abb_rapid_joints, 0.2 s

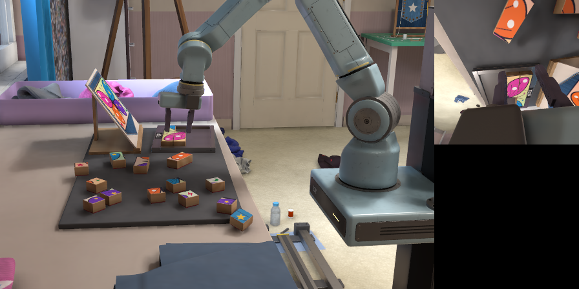R joints 36 27 35 112 -34 47 -97, 526 -70 88, 11 1 -99, 99 10 11, 44. Torso joints 374. Camera 625 1346 482, -12 -95 -30, -99 12 1
MoveAbsJ [35.9,27.1,34.8,112.1,-33.8,47.4,-97.5], vmax, fine, tool0;
g_MoveTo 44.1;
Set_torso [374.5];

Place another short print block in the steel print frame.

MoveAbsJ [28.4,28.0,36.0,110.8,-35.6,50.3,-95.5], vmax, fine, tool0;
